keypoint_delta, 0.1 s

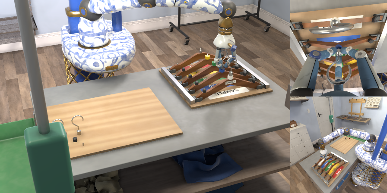R 326 796 1620, 0 100 0, -97 0 26, 14, tips 0 -15 147, 12 7 147, -13 8 146. Base. Camera 921, -1 51 86, 100 2 0

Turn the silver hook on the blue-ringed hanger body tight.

R499500500495501498507501504t500502499i497498499m502498498 B500500500
